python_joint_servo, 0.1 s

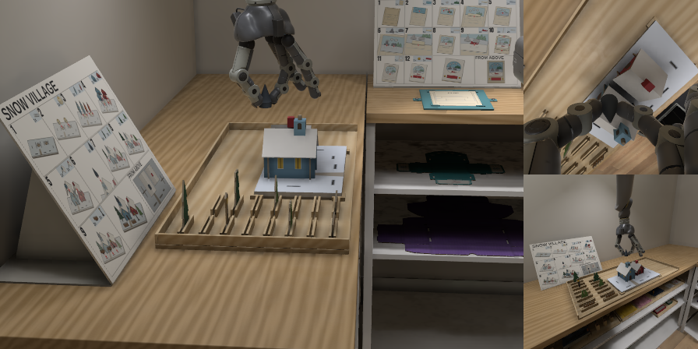R joints -27 47 -49 95 -123 -69 -51, 631 -79 170, -3 -3 -100, -82 -57 4, 15, tips 0 -22 175, 30 103 173, 0 16 177, -30 94 177. Torso joints 799. Base. Camera 524 1552 531, 7 -95 -31, -100 -7 -2
arm.servo_j([-0.479, 0.822, -0.864, 1.652, -2.140, -1.200, -0.883])
arm.gripper.move(0.015)
arm.move_thumb(0.000, -0.022, 0.175)
arm.move_index(0.030, 0.103, 0.173)
arm.move_middle(0.000, 0.016, 0.177)
arm.move_ring(-0.030, 0.094, 0.177)
torso.move(0.799)
base.move(0.000, 0.000, 0.000)

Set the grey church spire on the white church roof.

arm.servo_j([-0.577, 0.755, -0.924, 1.744, -2.152, -1.216, -0.707])
arm.gripper.move(0.000)
arm.move_thumb(0.000, 0.006, 0.161)
arm.move_index(0.030, 0.108, 0.170)
arm.move_middle(0.000, -0.025, 0.152)
